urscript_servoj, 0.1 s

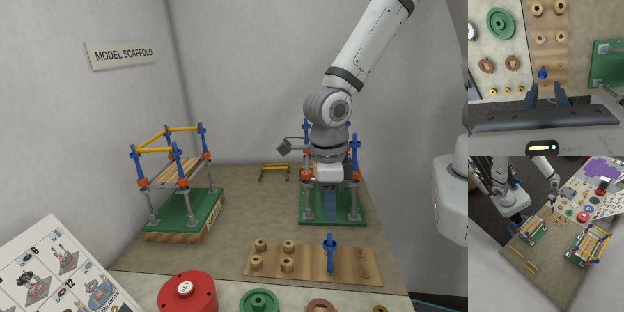R joints -46 23 117 0 41 30, 381 327 970, 0 -1 -100, 27 -96 0, 32. Torso joints 528. Base. Camera 262 864 1317, 50 -79 -35, -86 -49 -14
servoj([-0.7966, 0.4027, 2.0363, -0.0039, 0.7077, 0.5279])
rq_move(181)
set_torso([0.528])
set_base([0.000, 0.000, 0.0000])

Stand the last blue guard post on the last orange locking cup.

servoj([-0.8100, 0.4522, 2.0317, 0.0011, 0.6573, 0.5381])
